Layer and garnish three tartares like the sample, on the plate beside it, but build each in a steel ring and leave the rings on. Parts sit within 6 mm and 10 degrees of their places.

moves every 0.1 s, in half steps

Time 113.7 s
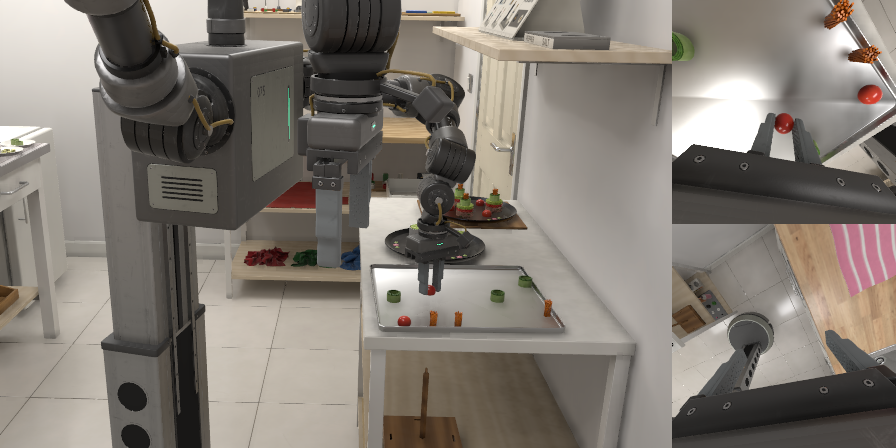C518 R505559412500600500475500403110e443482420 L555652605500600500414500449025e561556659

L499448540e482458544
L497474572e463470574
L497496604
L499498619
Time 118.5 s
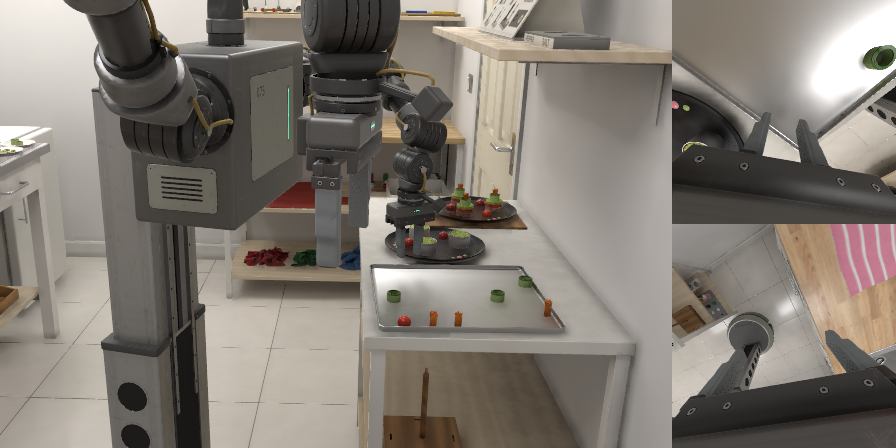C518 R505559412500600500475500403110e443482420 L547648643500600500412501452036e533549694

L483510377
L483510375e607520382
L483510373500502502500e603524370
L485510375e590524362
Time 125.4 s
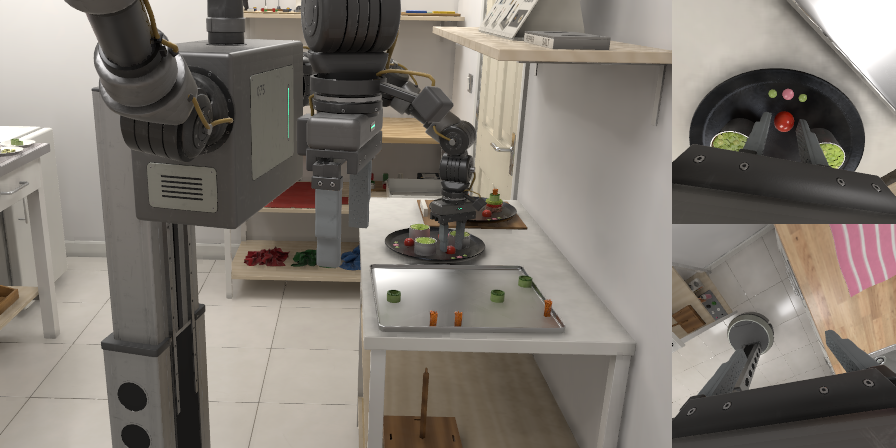C518 R505559412500600500475500403110e443481420 L580656685500600500410500456036e532550695

L517444476
L530446453500500500503
L549464427
L561486415500498500500
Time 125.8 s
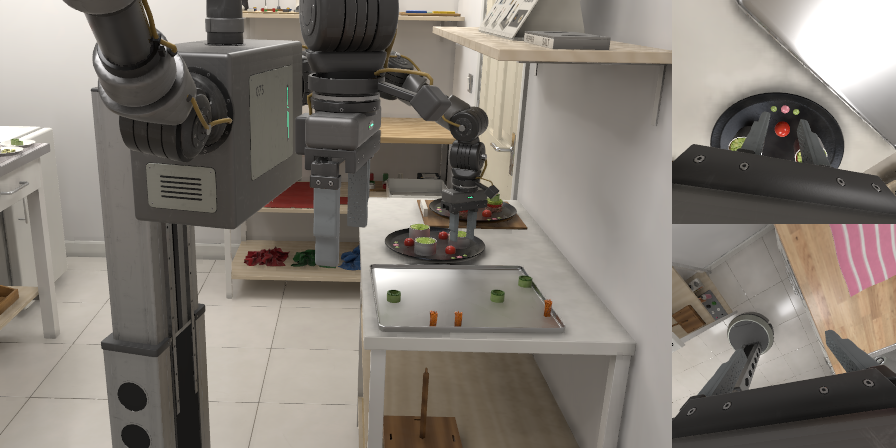C518 R504559412500600500475500403110e443481420 L586647675500600500410500456039e535546693

L566506405500496500500
L566512405500496500500
L564514405500496500500e572510420
L564514407500494500500e569510414
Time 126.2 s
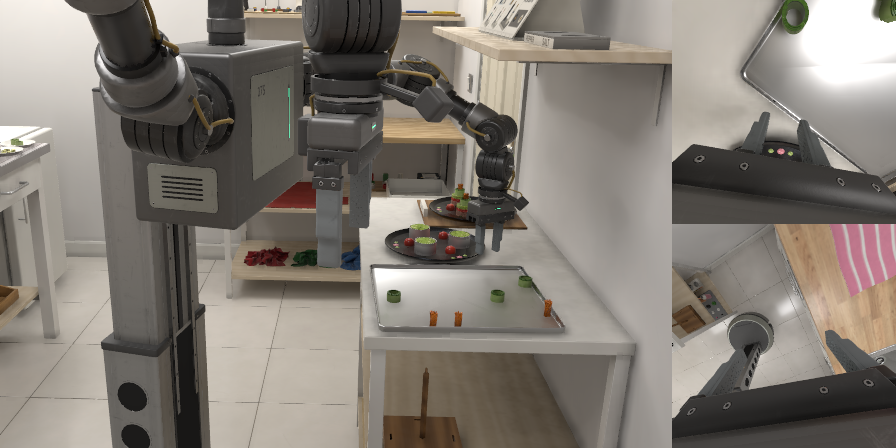C518 R505559412500600500475500403110e443481420 L599650656500600500411500453039e549548679

L566512405500494500500
L564512409500494500500
L556512418
L547510431500496500500
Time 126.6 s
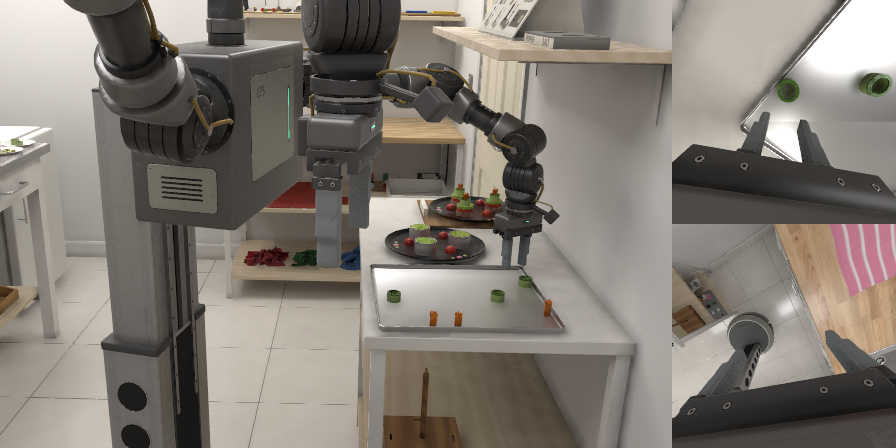C518 R505559412500600500475500403110e443481420 L611652639500600500413500451039e561551661

L535506448500496498500
L522504466500496498500
L510502483
L505500495
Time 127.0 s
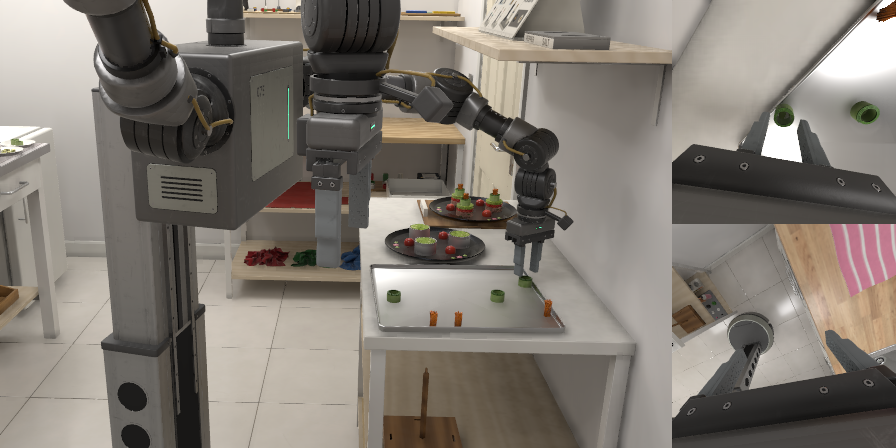C518 R505559412500600500475500403110e443482420 L615653633500600500414500449039e565554652

hold
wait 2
L500512500
L500522500500500500497
L498526500
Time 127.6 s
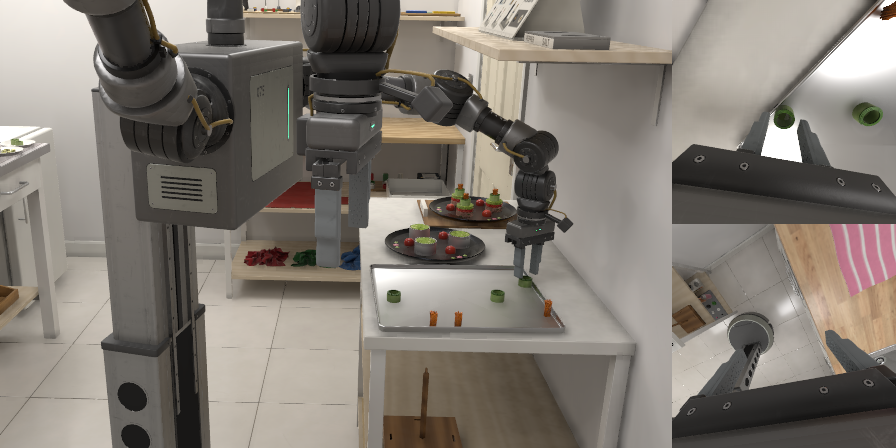C518 R504559412500600500475500403110e443482420 L615655633500600500414500449037e565555651

L500520500
L500512500500500500497
hold
hold
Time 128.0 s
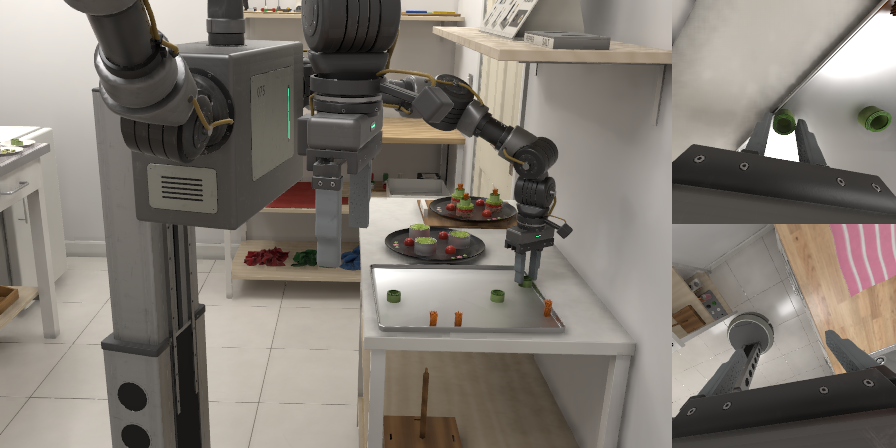C518 R505559412500600500475500403110e443482420 L615658633500600500414500449033e565557650

L500500502500500500497
L500500502
L500496502
L498476502
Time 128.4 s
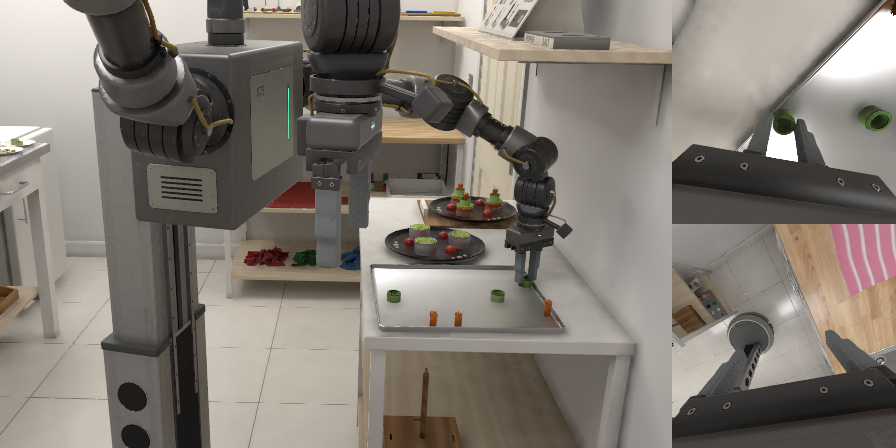C518 R505559412500600500475500403110e443482420 L615658633500600500414500449031e565557651

L495454507500500500497
L480446532500500500496
L458454561500500500509
L441470587e452464599
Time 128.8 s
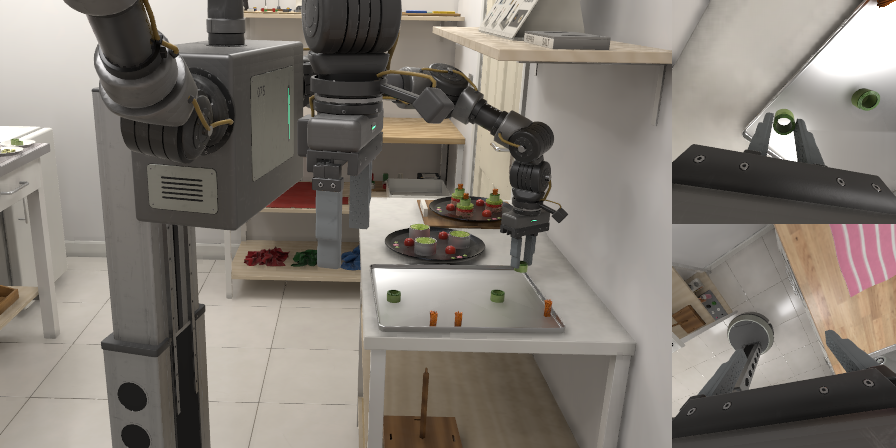C518 R505559412500600500475500403110e443482420 L613650637500600500414500449030e562551660

L435484601500500500509
L430494606
L430498606
L431496604
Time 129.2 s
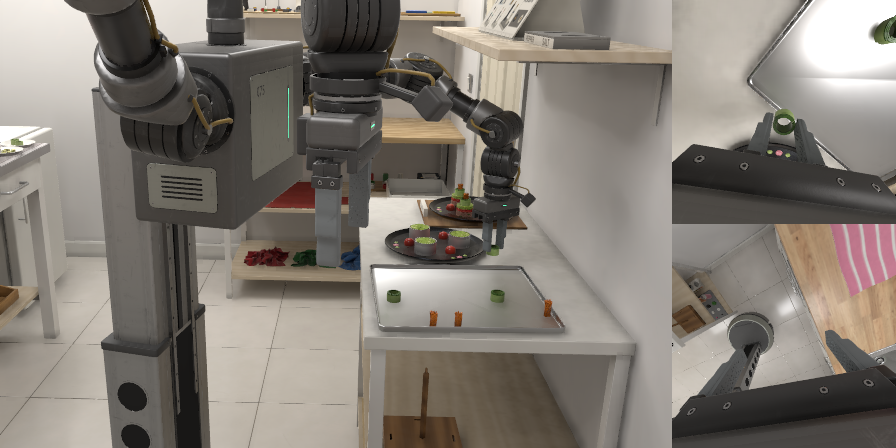C518 R505559412500600500475500403110e443481420 L599647659500600500414501449030e549547679

L431496604
L430496606
L430498606
L430496606
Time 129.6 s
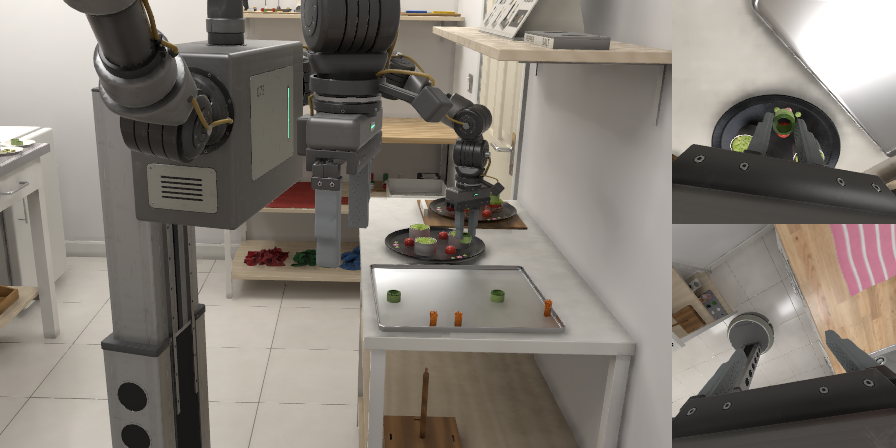C518 R505559412500600500474500403110e443481420 L585646679500600500414500449030e534546694

L431496604
L431496604
L431496604
L438496593
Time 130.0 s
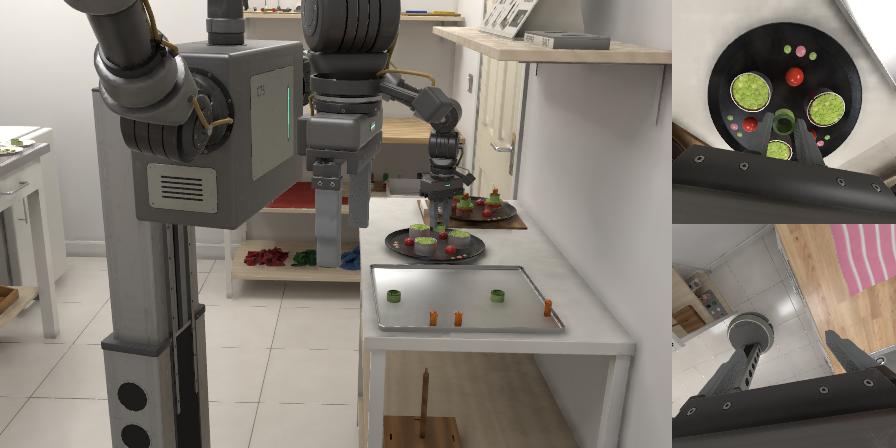C518 R505559412500600500475500403110e443481420 L573646697500600500414500449030e518546703

L446498582
L460500560
L473500541
L487498521
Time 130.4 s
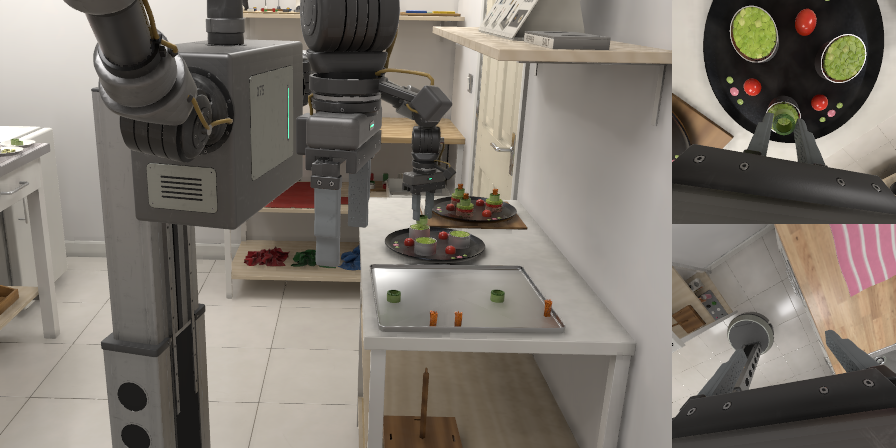C518 R504559412500600500475500403110e443481420 L563645712500600500414500449030e509546707

hold
hold
hold
L500508500
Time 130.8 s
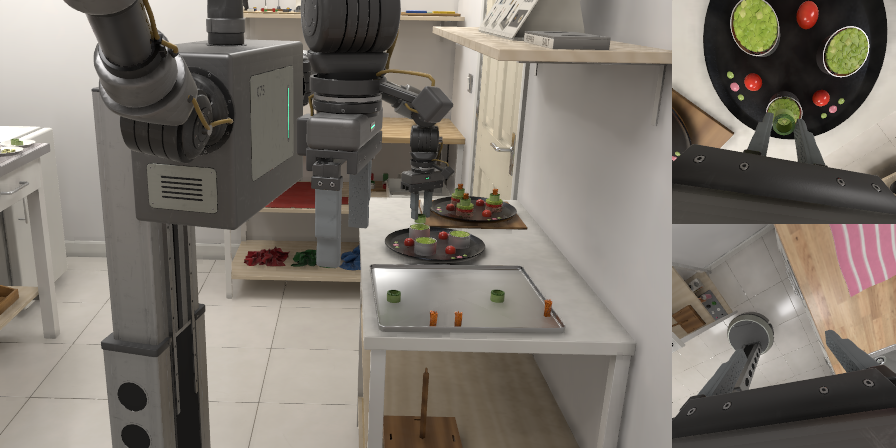C518 R505559412500600500475500403110e443481420 L562645713500600500414500449030e509546707

L500516500
L500518500
L502514498500500500510
L500508498500500500509
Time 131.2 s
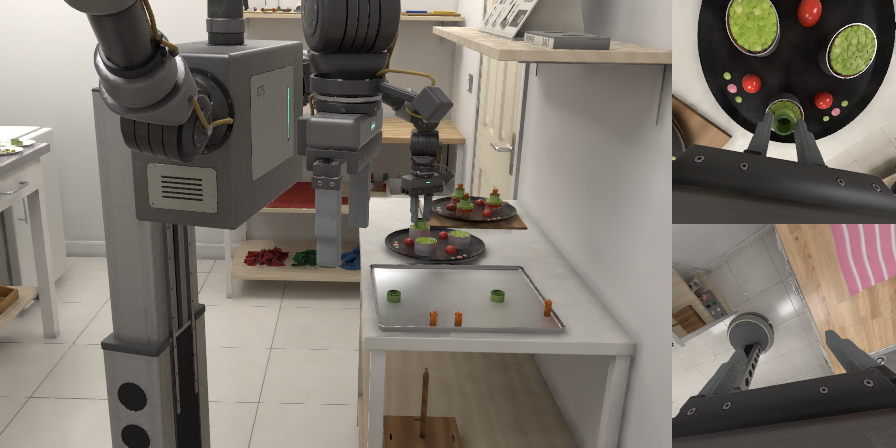C518 R505559412500600500475500403110e443481420 L562648713500600500414500449030e510547707

hold
hold
L500496500
L500478498
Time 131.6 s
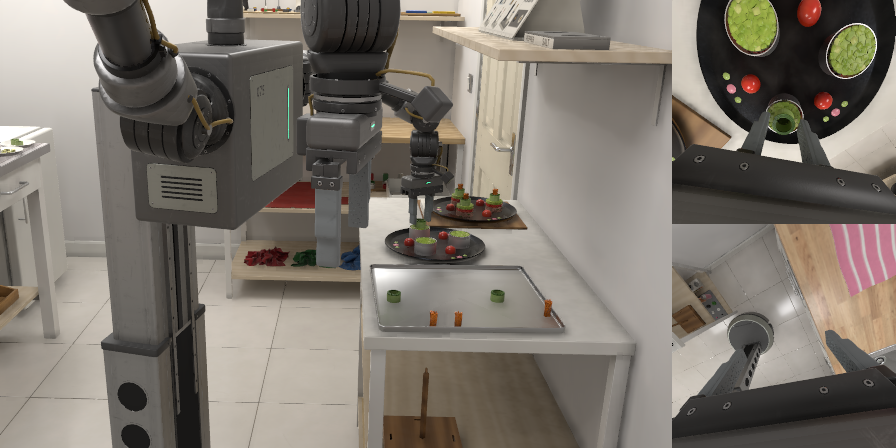C518 R505559412500600500475500403110e443481420 L562648713500600500414500449039e510547707

L503460492
L510462467
L520478436
L530496405
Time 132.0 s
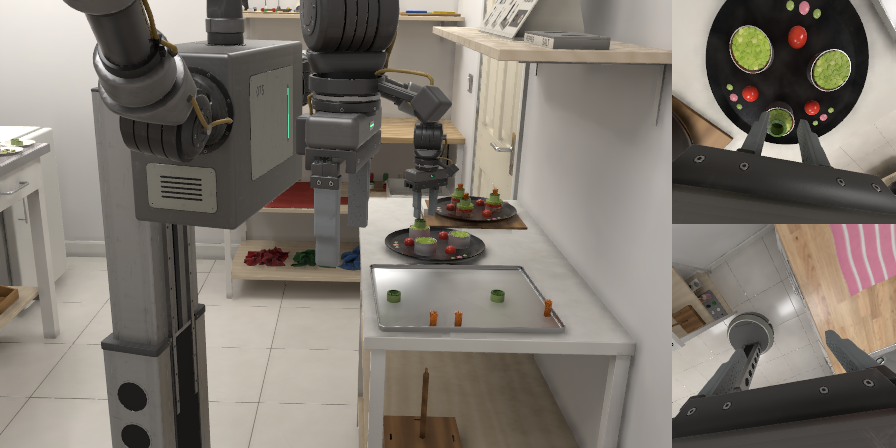C518 R504559412500600500475500403110e443481420 L564642708501600500414501449039e509546707

L534506387
L537514380e564496474
L537514380e573494467
L539514378e576494459
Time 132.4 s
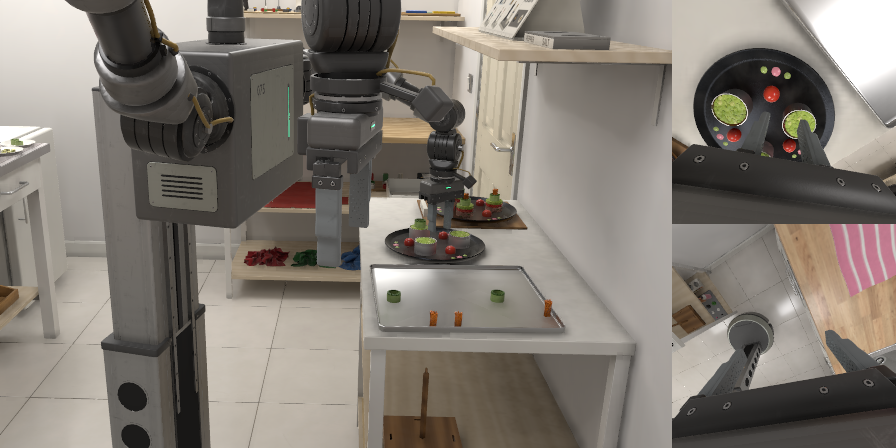C518 R505559412500600500474500403110e443481419 L572644682500600501414501449039e521545702

L535514381e580500453
L537514382
L537514380
L537516380
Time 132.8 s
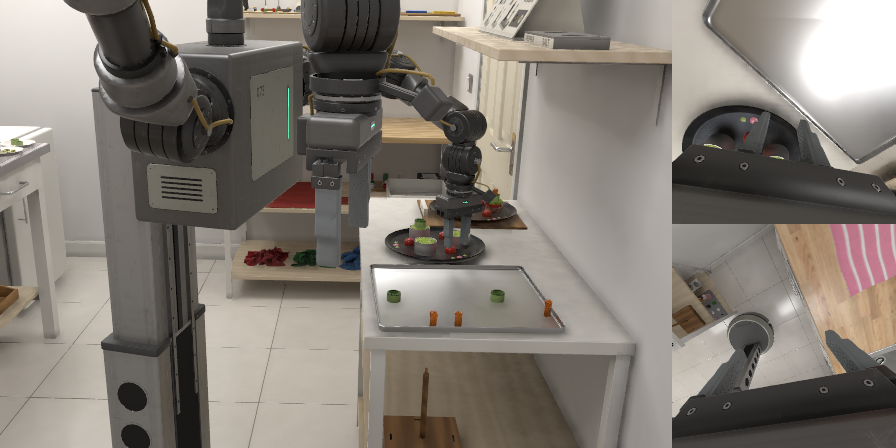C518 R505559412500600500475500403110e443481420 L579647659500600501414501449039e536545692

L537516380
L537514382
L537514382e571510416
L537514380e568510410
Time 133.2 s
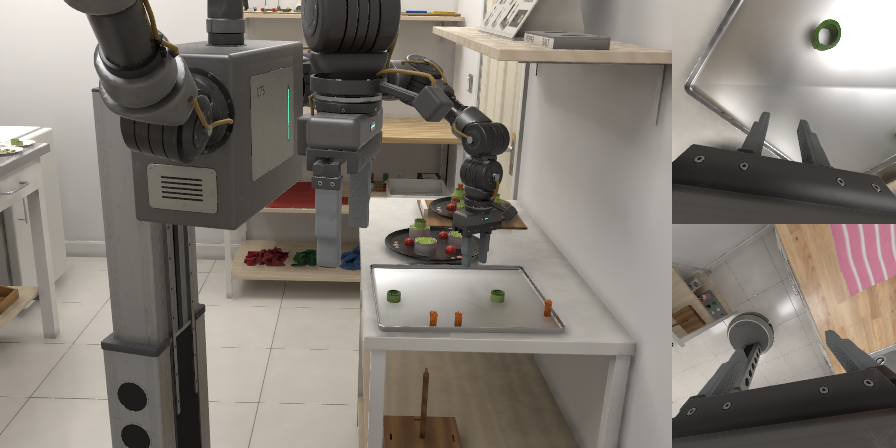C518 R505559412500600500475500403110e443481420 L587650636500600500414500449039e551548677

L537514382e564512403
L534512391
L527510409
L520508434
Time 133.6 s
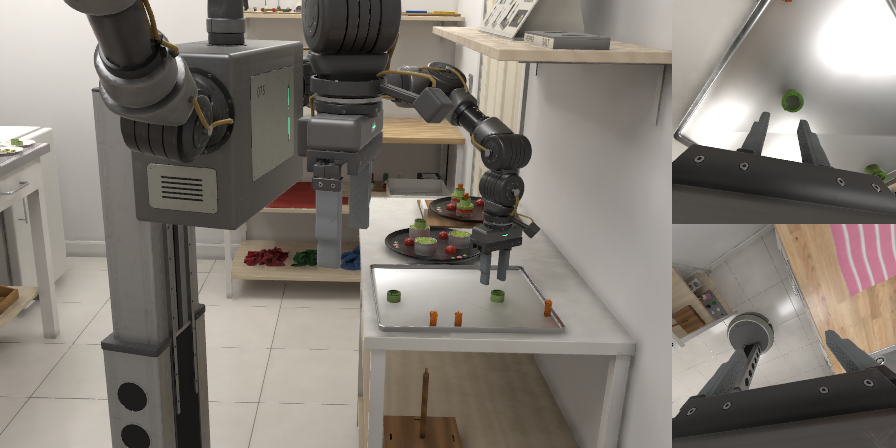C518 R505559412500600500475500403110e443481420 L593653616500600501414500449039e562551659

L514506455
L507502477
hold
hold
hold
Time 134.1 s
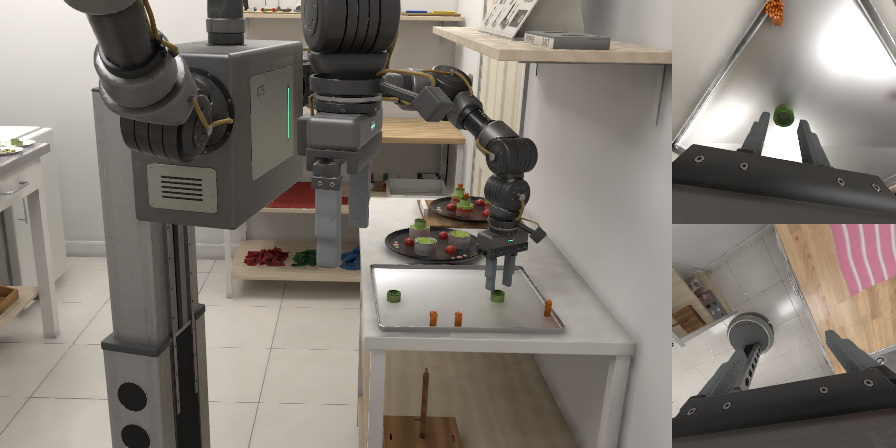C518 R505559412500600500475500403110e443481420 L594653611500600500414500449039e564552654

hold
L500514500
L500526500500500500497
L500532500
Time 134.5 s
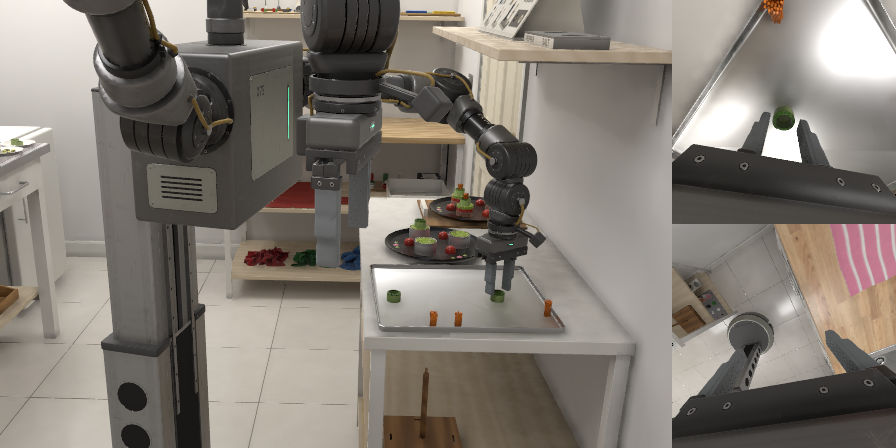C518 R505559412500600500475500403110e443481420 L594656611500600500414500449036e564554653

L502524502
L500514502500500500497
hold
hold
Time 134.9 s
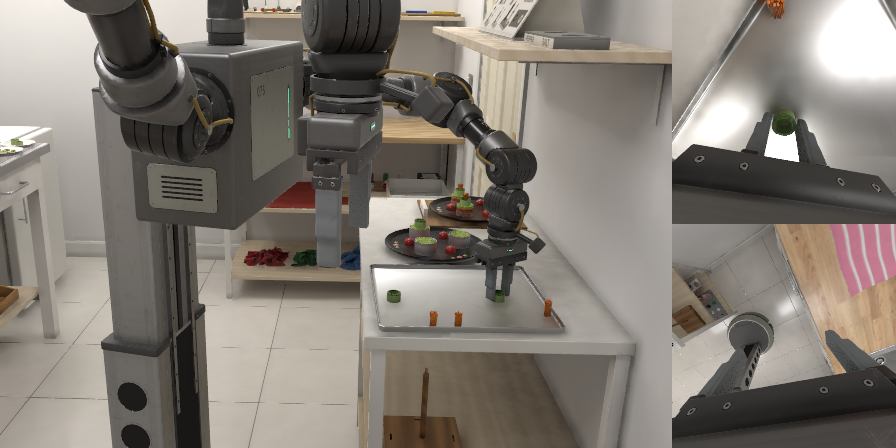C518 R505559412500600500475500403110e443481420 L594659611500600500414500449033e564556652

L500498498498500500497
hold
L500500500
hold
L500490502500500500497
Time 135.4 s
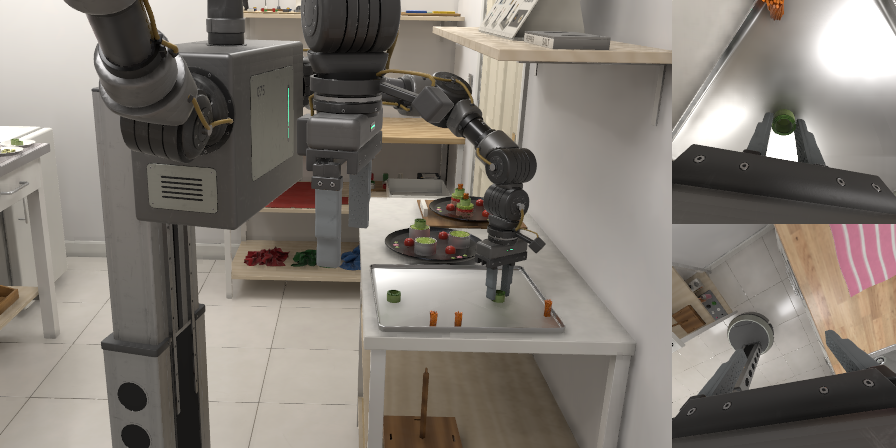C518 R505559412500600500475500403110e443481420 L594659611500600500414500449031e564556653

L500470504500500500496
L499458522500500500509
L496464552e487468541
L494476584502500500497
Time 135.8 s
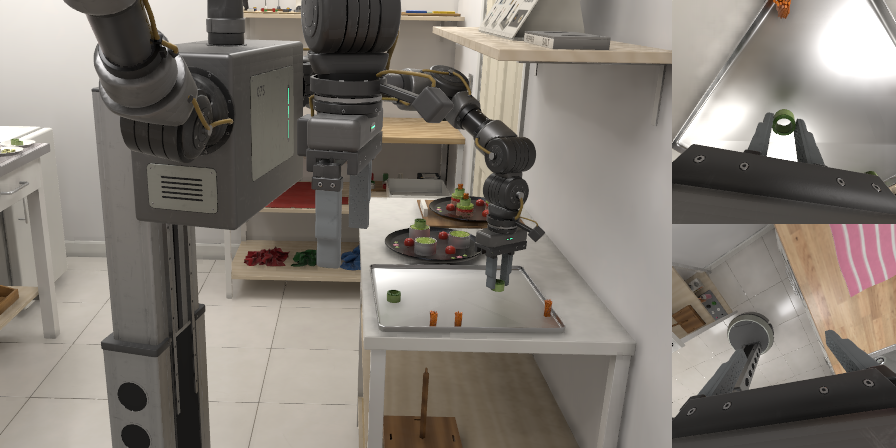C518 R505559412500600500475500403110e443481420 L594653615500600500414500449030e563551657

L491484606500500500496
L490490616500500500509
L492492618
L492492616
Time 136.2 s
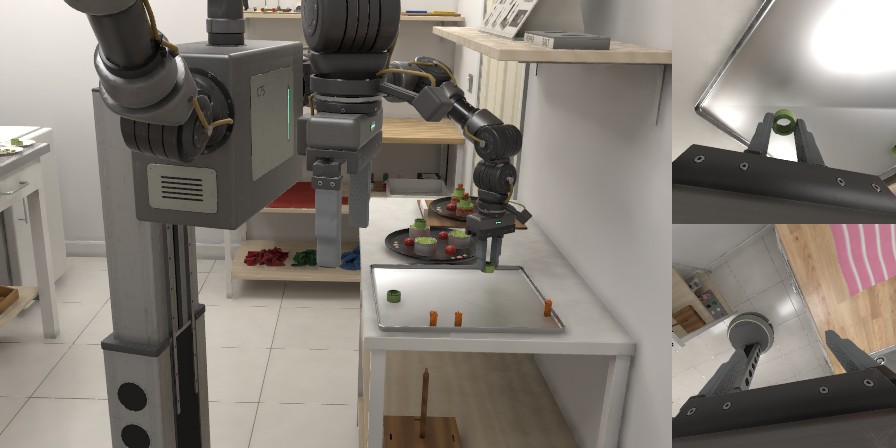C518 R505559412500600500475500403110e443482420 L592650634500600500414500449030e554548672

L492490614
L492492616e453486557
L492492618
L492492618
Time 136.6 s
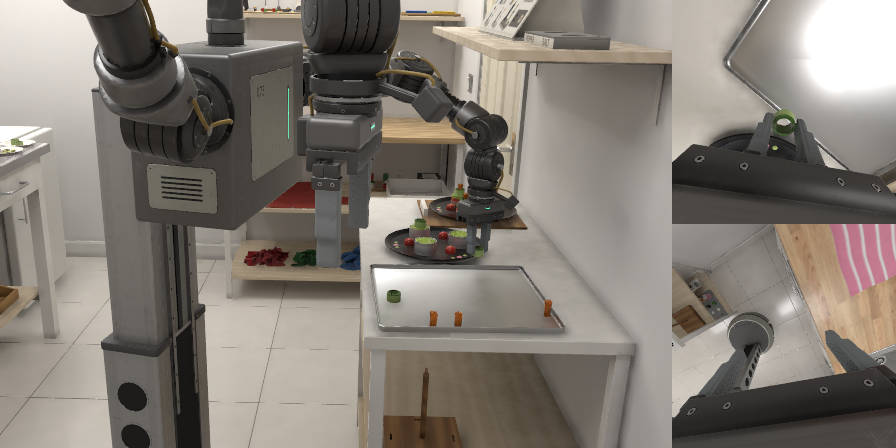C518 R505559412500600500475500403110e443482420 L591649656500600500414500449030e545546684

L490492618
L490494616
L492492616
L493492606
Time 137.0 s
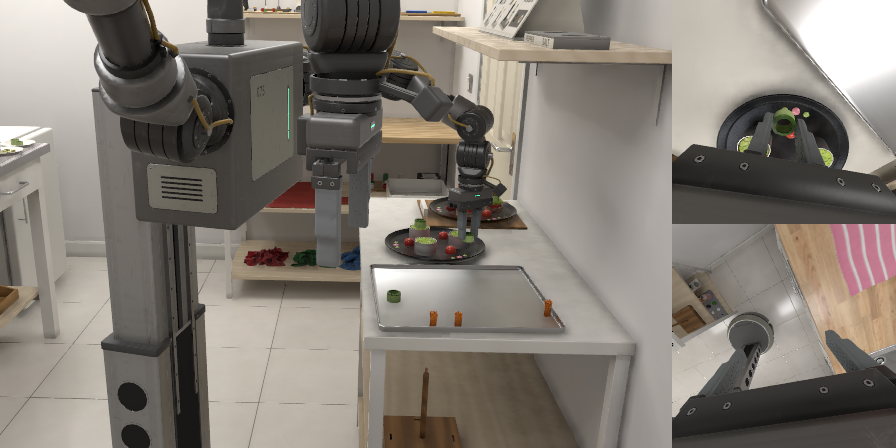C518 R505559412500600500475500403110e443482420 L589647682500600500414500449030e537546692

L494494594
L495496574
L495496554
L496498532
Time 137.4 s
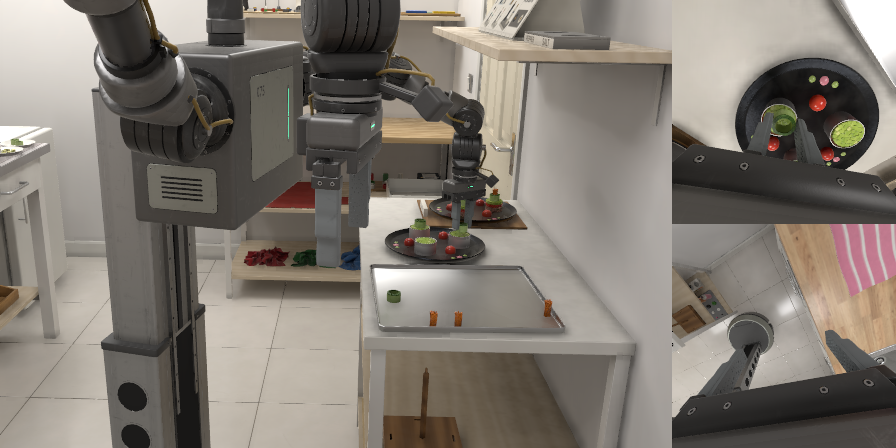C518 R505559412500600500475500403110e443482420 L588646697500600500414500449030e534546694

L498498514
L500500504
hold
hold
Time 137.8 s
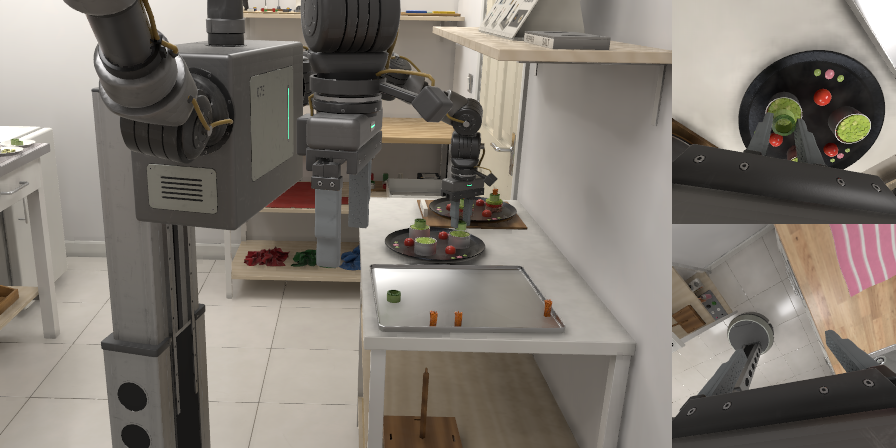C518 R505559412500600500475500403110e443482420 L587646700500600500414500449030e534547694

L500508500
L500514502
L500516502
L500514500500500500510
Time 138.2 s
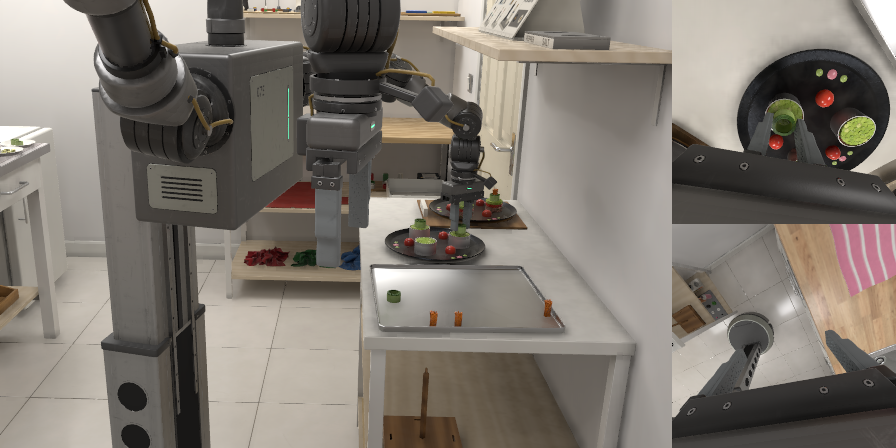C518 R505559412500600500475500403110e443482420 L587649700500600500414500449030e534548693

L500508500500500500509
hold
hold
L500496500
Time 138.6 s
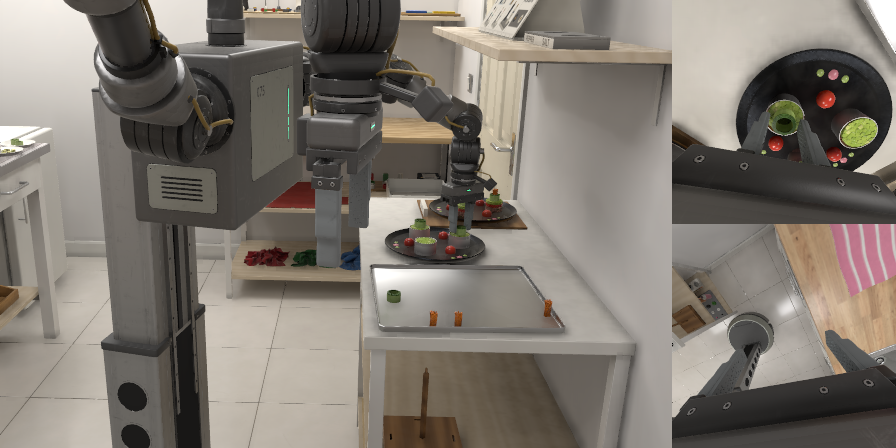C518 R505559412500600500475500403110e443482420 L587649700500600500414500449039e535548693

L498478498
L495462493
L483462472
L467476443
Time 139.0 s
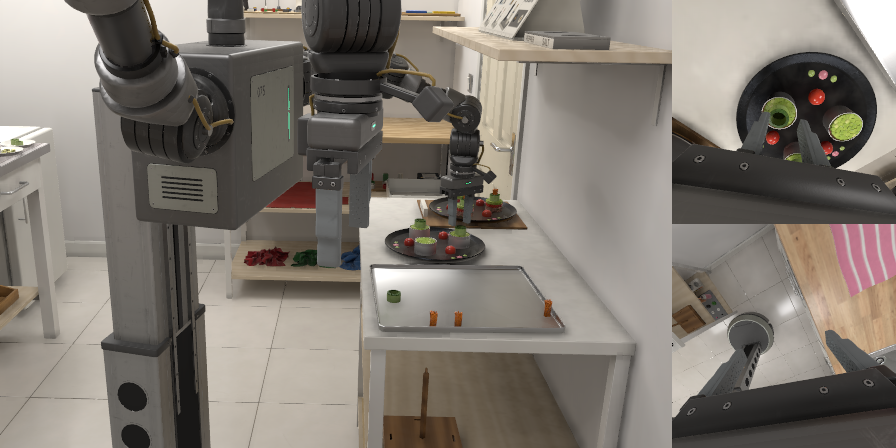C518 R505559412500600500475500403110e443482420 L586644698500600500414500449039e532546695

L452494415
L444506402e476492517
L441512394e487496510
L439512392
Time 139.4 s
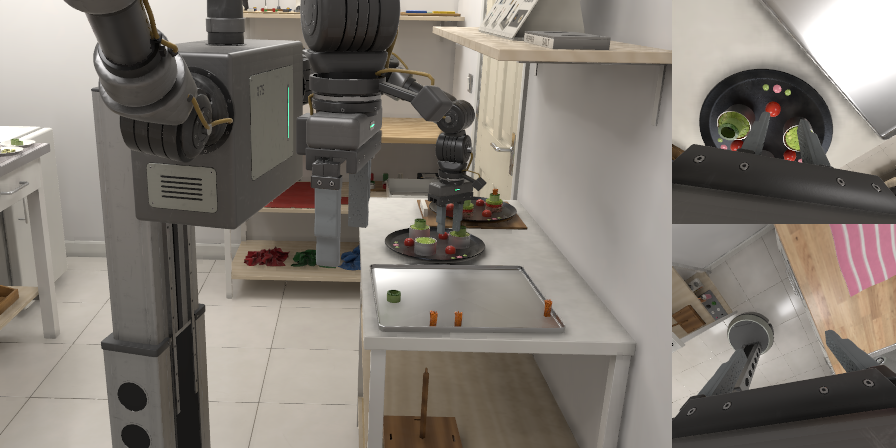C518 R504559412500600500474500403110e443481420 L576644680501600501414501449039e527544699

L439514392
L439512394
L439514394
L439514394
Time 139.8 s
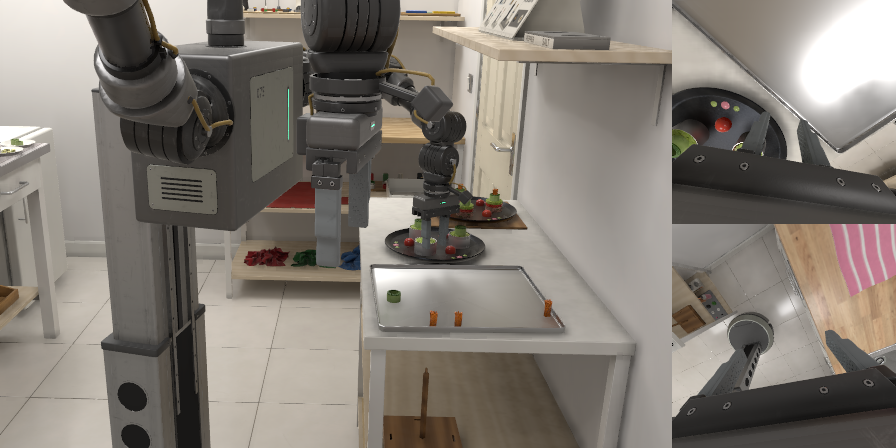C518 R505559412500600500474500403110e443482420 L563647657501600501414501449039e529546697

L441514392
L441514394e560508453
L441514394
L439514394
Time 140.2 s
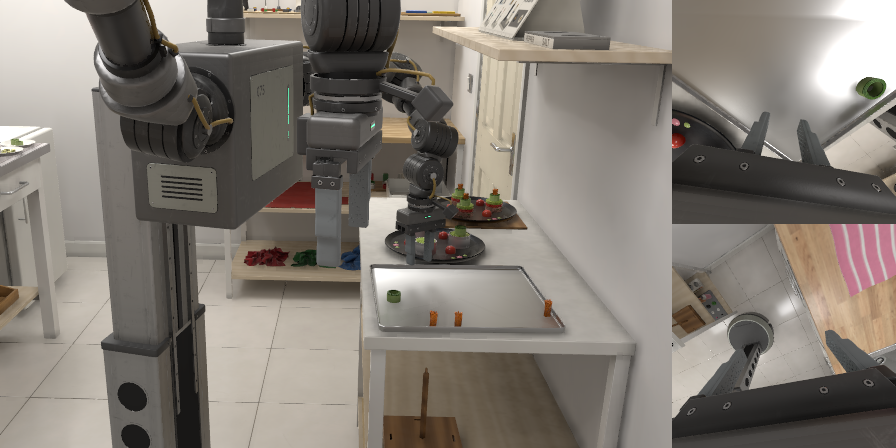C518 R505559412500600500474500403110e443481420 L553649638501600500414501449039e540548689

L439514394
L442514396
L447512407e573528398
L454510418e563526401
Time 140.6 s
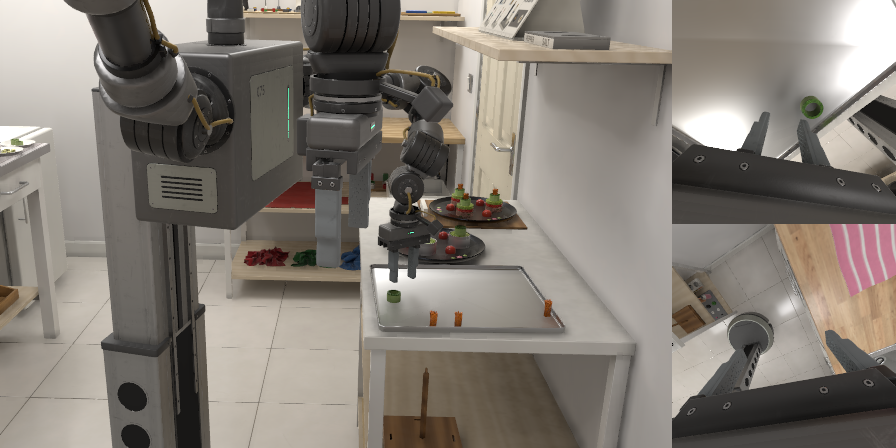C518 R505559412500600500475500403110e443481420 L540652616501600500414501449039e555554671

L465506439e544520419
L475506459e529514441
L487502478e516506470
L495502493
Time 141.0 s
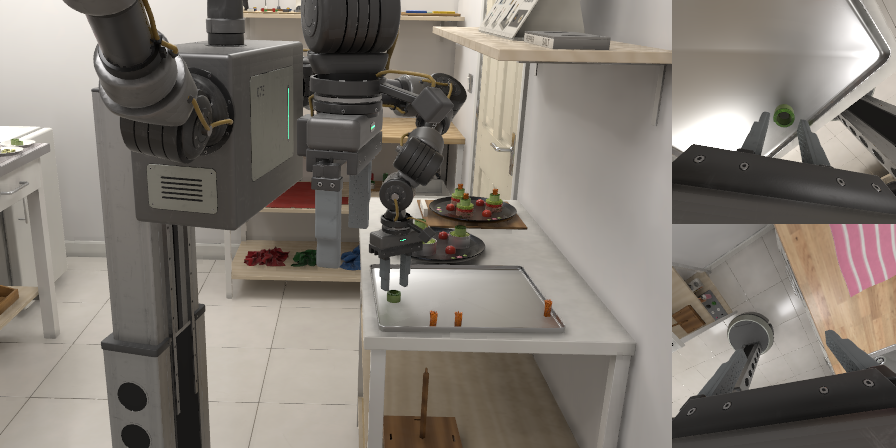C518 R505559412500600500475500403110e443482420 L536653609500600500414500449039e562557658

hold
hold
hold
L500512500
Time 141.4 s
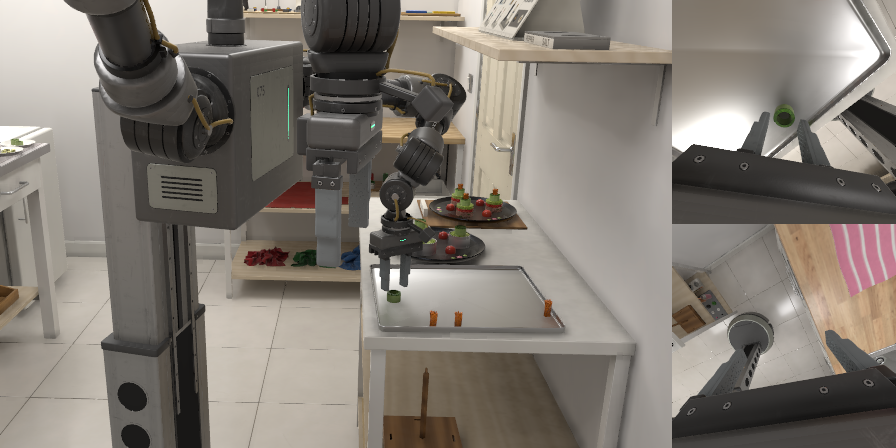C518 R505559412500600500475500403110e443482420 L536653609500600500414500449039e562558658

L500524502500500500497
L500530502
L502524502
L500514500500500500497
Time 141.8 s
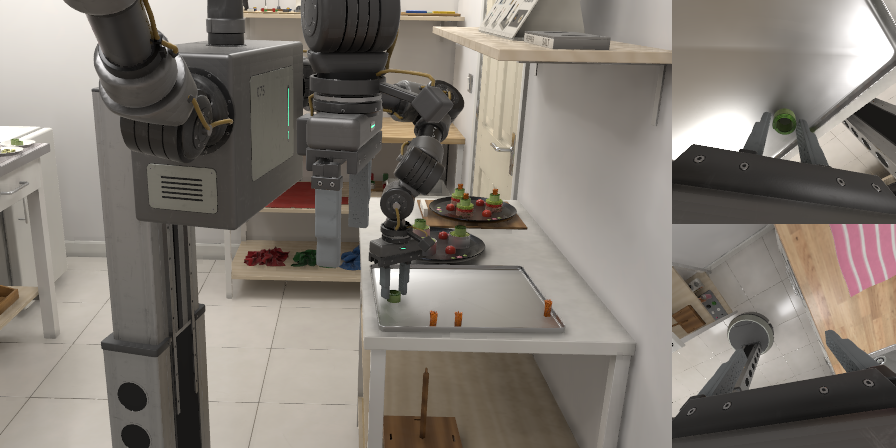C518 R505559412500600500475500403110e443482420 L536659609500600500414500449033e561561658

L500506500
hold
L500500500500500500497
hold
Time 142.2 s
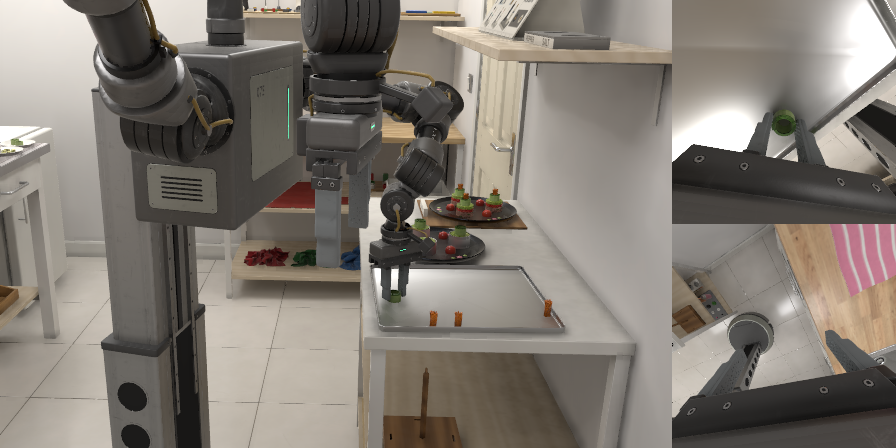C518 R505559412500600500475500403110e443482420 L536659609500600500414500449031e561562658

L500496502
L500480504
L503462510
L514460536
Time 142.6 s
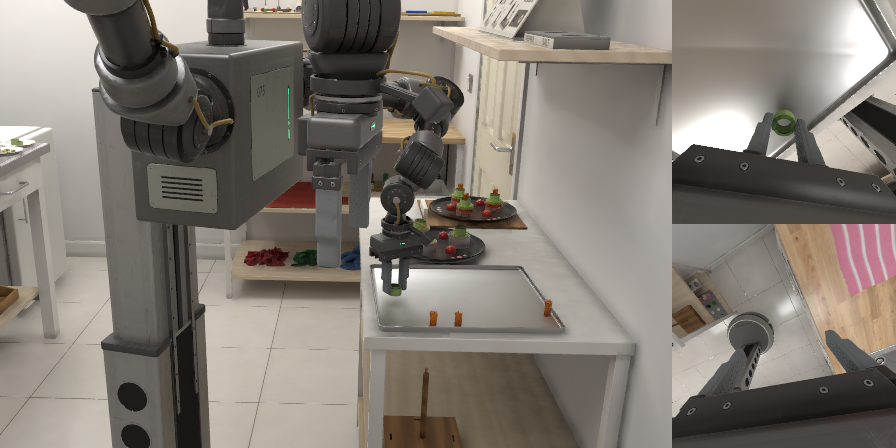C518 R505559412500600500475500403110e443482420 L537654610500600500414500449031e561559659

L524468567
L533480595
L537486609e414462622
L540490616
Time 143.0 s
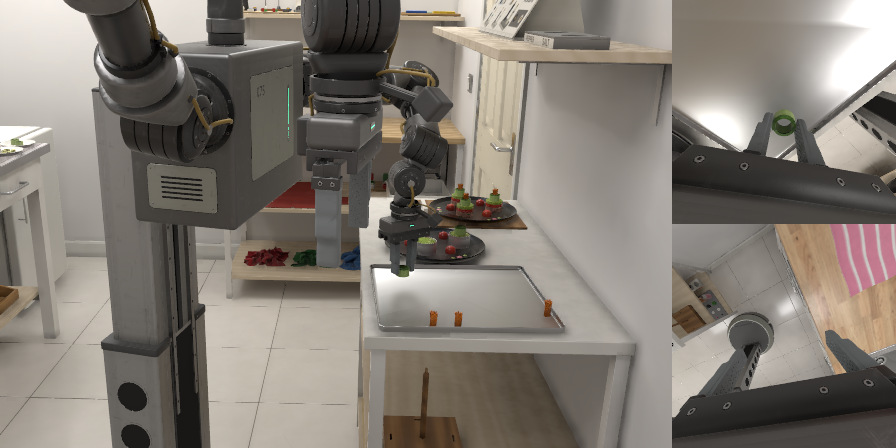C518 R505559412500600500475500403110e443482420 L543650629500600500414500449031e549552679

L540492614
L541492612
L541490612
L541490612
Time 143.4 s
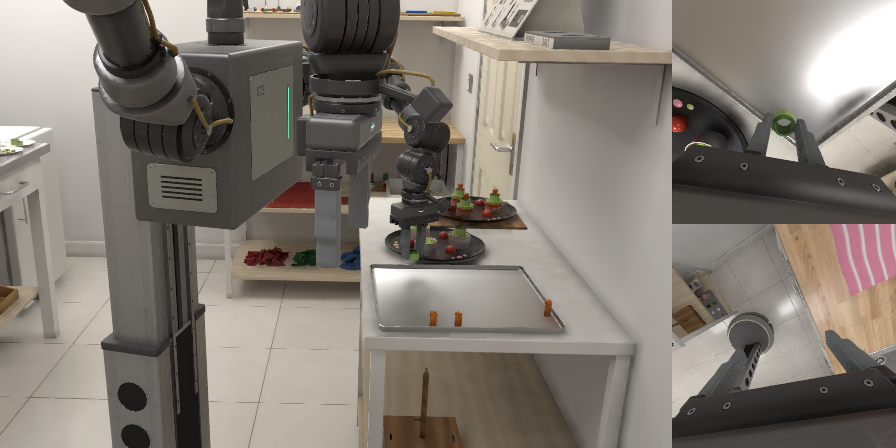C518 R505559412500600500474500403110e443481420 L550649648500600500414500449031e530548696

L540492614
L539492612
L539492612
L534492599
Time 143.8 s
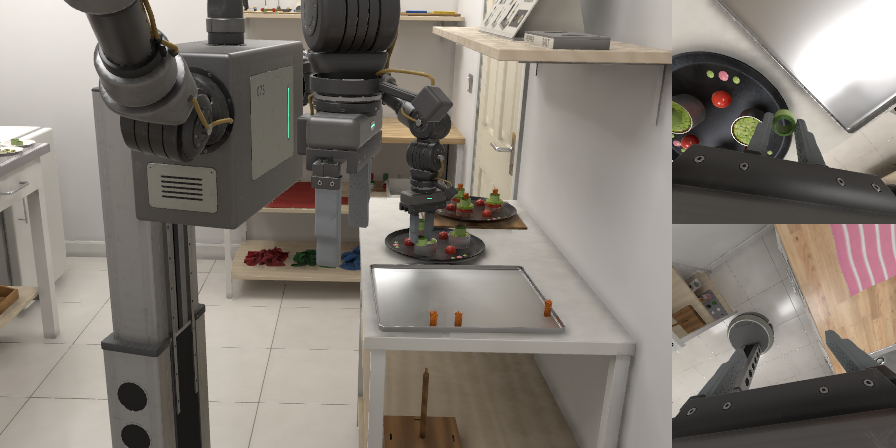C518 R505559412500600500475500403110e443481420 L558647670500600500414500449031e518547704

L532492585
L522494563
L517498544
L507500521
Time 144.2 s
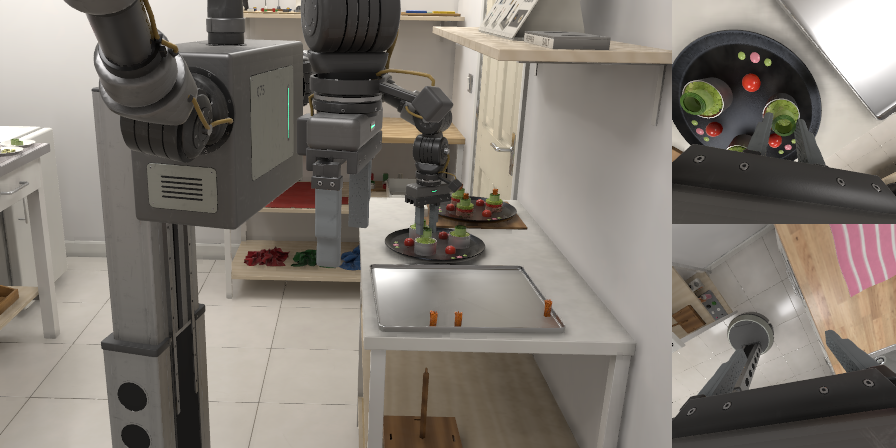C518 R505559412500600500475500403110e443481420 L563646684500600500414500449031e514546705

L503500508
L500498500
hold
hold
hold
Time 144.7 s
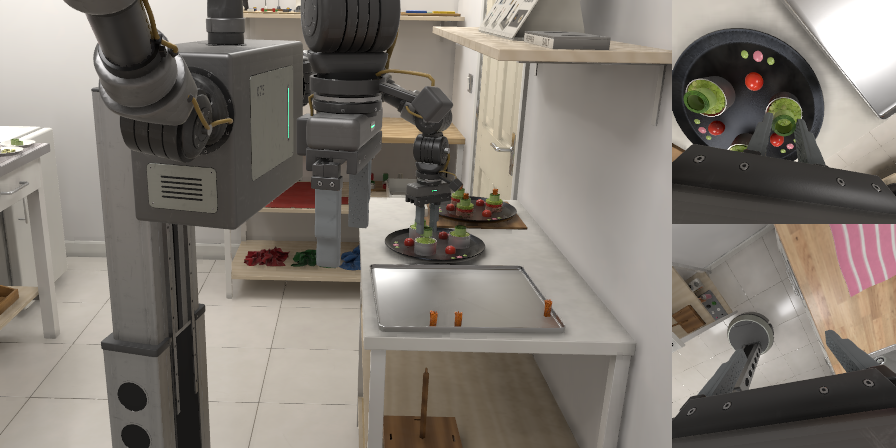C518 R505559412500600500475500403110e443481420 L563646685500600500414500449031e514546705

L500508500
L500516500
L500518502
L500514500500500500508
